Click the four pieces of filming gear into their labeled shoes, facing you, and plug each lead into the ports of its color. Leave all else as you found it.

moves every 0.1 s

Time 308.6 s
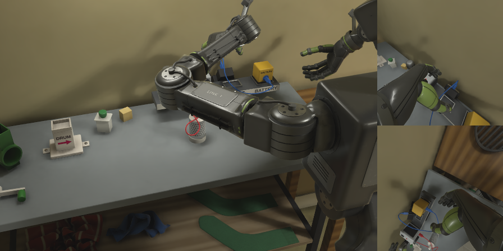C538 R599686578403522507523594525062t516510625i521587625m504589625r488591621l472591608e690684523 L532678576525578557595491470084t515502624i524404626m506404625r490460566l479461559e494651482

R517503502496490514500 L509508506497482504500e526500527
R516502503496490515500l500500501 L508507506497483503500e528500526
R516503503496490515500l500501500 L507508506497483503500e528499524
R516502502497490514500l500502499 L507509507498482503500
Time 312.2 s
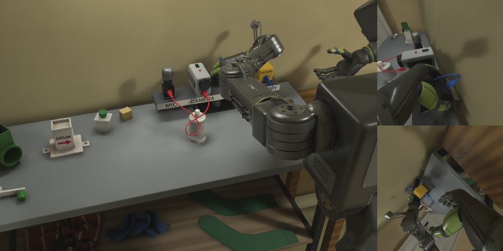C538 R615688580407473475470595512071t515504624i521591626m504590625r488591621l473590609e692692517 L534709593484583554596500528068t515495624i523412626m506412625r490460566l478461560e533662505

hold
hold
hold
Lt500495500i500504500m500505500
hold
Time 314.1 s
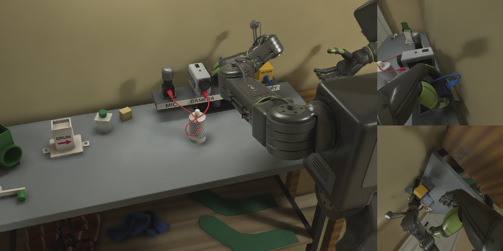C538 R615688580407473475470595512071t515504624i521591626m504590625r488591621l473590609e692692517 L534709592484583554596500528047t515485624i524424625m506423625r490460561l479461555e533662505

hold
L499495497m500516496r500499497l500499498
L500490494
L501485492
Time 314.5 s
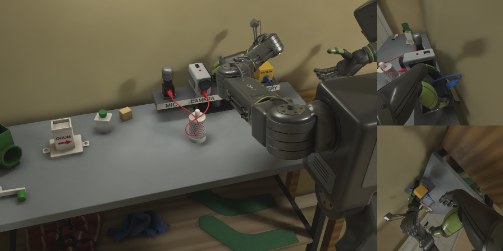C538 R615688580407473475470595512071t515504624i521591626m504590625r488591621l473590609e692692517 L534707591484583554596500528047t515485624i524424625m507424625r490459558l478460553e531662505

L502483492501501500500i498516497r500499499l500499498
L502481491503503500500
L501479489506506500500
L501477487509509501500t503468492r500499499l500499500
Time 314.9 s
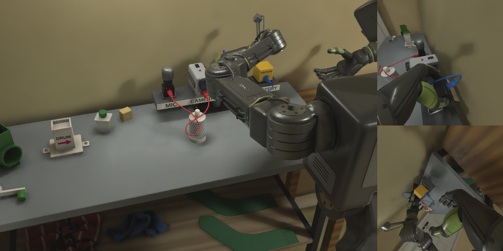C538 R615688580407473475470595512071t515504624i521591626m504590625r488591621l473590609e692692517 L535699588488579560598499522047t514486624i524424625m507424625r490459557l478459551e524660503

L502475484510511501500
L503476482511512501500e467494483
L504478480513513501500e467494481
L507482479513514501500
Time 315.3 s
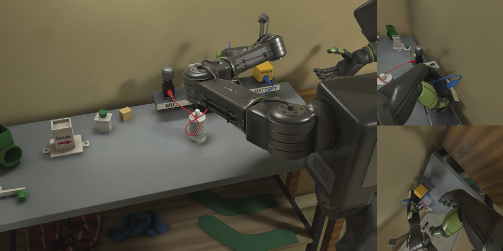C538 R615688580407473475470595512071t515504624i521591626m504590625r488591621l473590609e692692517 L537689581499567574600498503047t514485624i524424625m507423625r490458556l478458551e510658495

L509485477513515501500
L509489476513514501500e475514476
L509490475513514501500e478525473
L510491476513514501500e481528472
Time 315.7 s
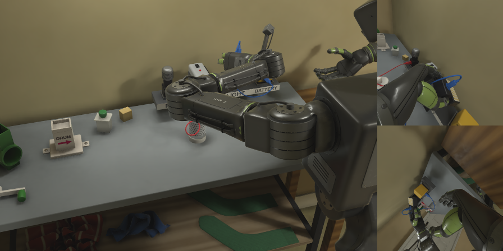C538 R615688580407473475470595512071t515504624i521591626m504590625r488591621l473590609e692692517 L542684571515553584598501481047t514485624i524424625m507423625r490458556l478458551e499663485

L511492478513514501500e485528472
L513495481513514501500e489529473
L516498485514514501500e493529474
L520502489514514501500e499531477
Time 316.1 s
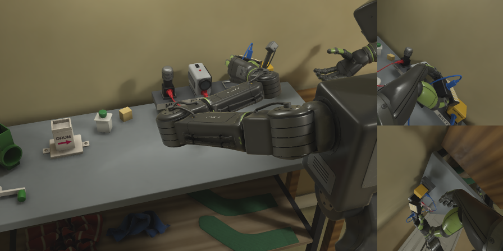C538 R615688580407474475470595512071t515504624i521591626m504590625r488591621l473590609e692692517 L549682564533536587592508462047t514485624i524424625m507423625r490458556l478458551e494675473

L523505493514514501500e504532479
L525508496513514501500e508534480
L527509498513514501500e512534481
L528510499514514501500e515533482
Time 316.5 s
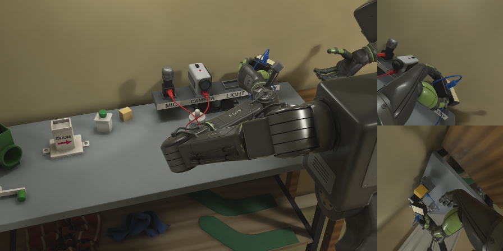C538 R615688580407474475470595512071t515504624i521591626m504590625r488591621l473590609e692692517 L561685563550520584582518446047t514485624i524424625m507423625r490458556l478458551e497689465

L529511499514514501500e519533483
L525510499512513501500e519530485
L520508499509510501500e518524487
L512504499506506500500e514516491
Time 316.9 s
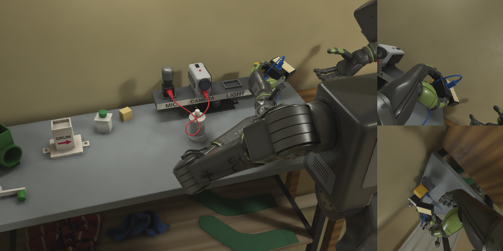C538 R615688580407473475470595512071t515504624i521591626m504590625r488591621l473590609e692692517 L572689563564509577572529437047t514485624i524424625m507423625r490458556l478458551e505702458

L505501499503503500500
hold
hold
hold
R489505498500500501500t500504500i500497499m500495500r500495500l500498500
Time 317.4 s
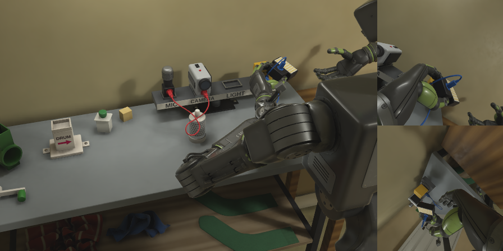C538 R615688580407473475470595512071t515504624i521591626m504590625r488591621l473590609e692692517 L572689563565507576571530436047t514485624i524424625m507423625r490458556l478458551e507703457

R478511498500500502500
R468516498499500503500i500496500
R462518497499500504500t500509500i500496500m500498500l499502499
R462512495t500501500i500498500m501500500l499500500
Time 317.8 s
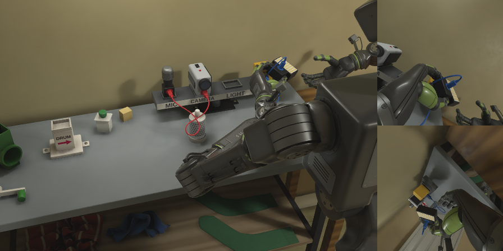C538 R602695579408469475466593511061t515509624i521586625m504585625r488586622l474585610e683697517 L572689563565508576571530436047t514485624i524424625m507423625r490458556l478458551e507703457

R468502493500500501500
R474496492l500500499
R479493493l499505498
R488495496500501500500m499500500
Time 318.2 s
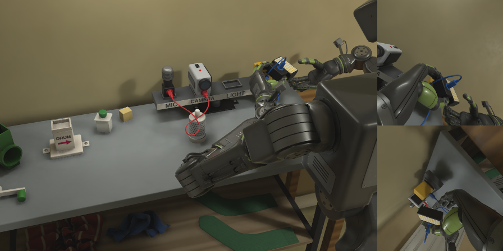C538 R590694577409468475465593510061t515509624i521585625m505586625r488586622l474582611e677698517 L572689563565507576571530436047t514485624i524424625m507423625r490458556l478458551e507703457

R496497497
hold
Rl500500499
Rl499504499
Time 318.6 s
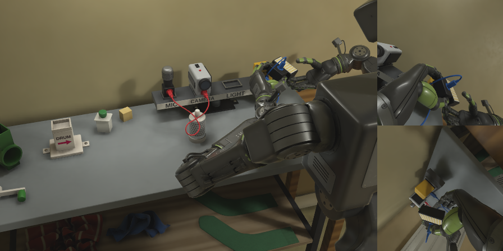C538 R589694576409468475465593511061t515509624i521585625m504585625r488586622l473583611e677699517 L572689563565507576571530436047t514485624i524424625m507423625r490458556l478458551e507703457

hold
R501499500
Rl500501499
Rl500501499
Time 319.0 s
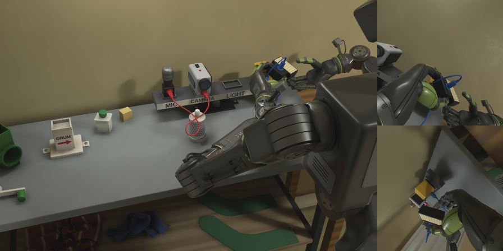C538 R590694577408468475465593511061t515509624i521585625m504585625r488586622l473585610e677699517 L572689563565507576571530436047t514485624i524424625m507423625r490458556l478458551e507703457

Rl500500499
Rl500500499
Rl499504499
R497498498t500506500i500494500m500495500r500495500l499498498
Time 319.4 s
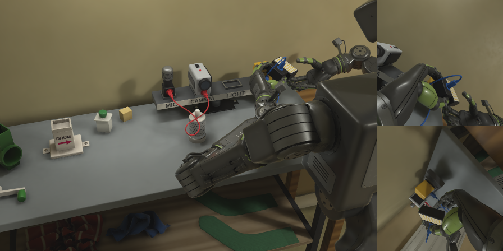C538 R590694577409468475465593511061t515509624i521585625m504585625r488586622l474582611e677699517 L572689563565507576571530436047t514485624i524424625m507423625r490458556l478458551e507703457

R490497496
R486496495500499500500i500494500m500495500r500495500l499499499
R486495495t499500500i500499500m501500500r500495500l499500499
R487495496t500509499i500496500m500498500l500499500
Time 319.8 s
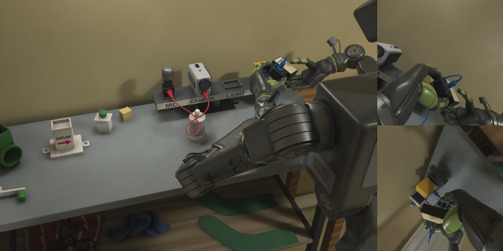C538 R584693575409468475465593510051t515514624i521579625m504581625r488579622l472580609e675699518 L572689563565507576571530436047t514485624i524424625m507423625r490458556l478458551e507703457

R488495495t500502500i500499500m500497500r500498500
R492495496t501512499i500493500m500496500
R496497497t500498500i500501500m500498500
Ri500502500
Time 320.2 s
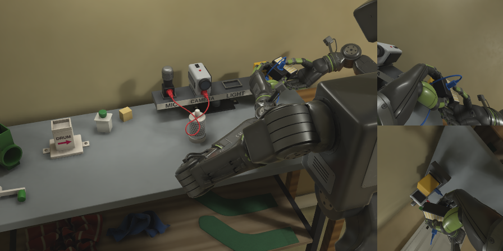C538 R581692574409468475465593510041t516520624i521576625m504577625r488578622l473580609e673699518 L572689563565507576571530436047t514485624i524424625m507423625r490458556l478458551e507703457

hold
hold
Rt500504500i500496500m500495500r500495500l500496500
hold
Ri500496500m500495500r500495500l500496500
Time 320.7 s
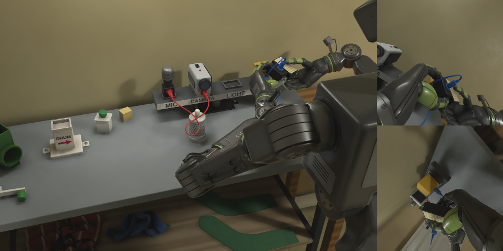C538 R581692574409468475465593510039t515520624i521574625m504573625r488574622l473577609e673699518 L572689563565507576571530436047t514485624i524424625m507423625r490458556l478458551e507703457

Rt500503500i500496500m500495500r500495500l500496500
Ri500496500m500495500r500495500l500496500
Rt500503500i500496500m500495500r500495500l500496500
Ri500496500m500495500r500495500l500495500
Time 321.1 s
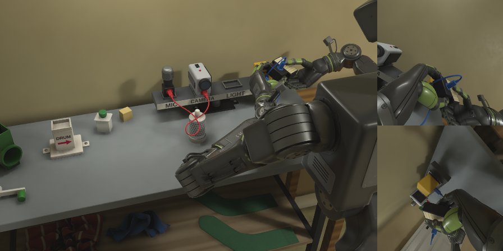C538 R581692574409468475465593510030t515523624i521570625m504567625r488568622l472572609e673699518 L572689563565507576571530436047t514485624i524424625m507423625r490458556l478458551e507703457

Rt500503500i500496500m500495500r500495500l500495500
Rt500503500i500496500m500501500r500495500l500495500
Rt500499500i500496500m500501500r500499500l500495500
Ri500496500r500501500l500494500
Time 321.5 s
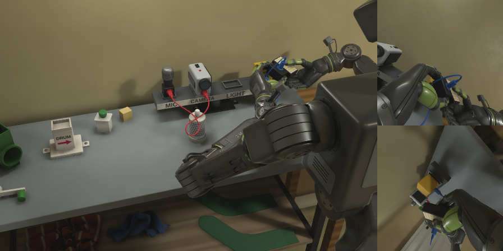C538 R581692574409468475465593510027t515523624i521565625m504566625r488565622l472565609e673699518 L572689563565507576571530436047t514485624i524424625m507424625r490458556l478458551e507703457

Rt500501500i500501500m500499500r500499499l500497500
Rt501513498i500496499m500497499r500498499
Rt502523494i500490497m500494498r500497499
Rt502528491i500486495m500492497r500496499
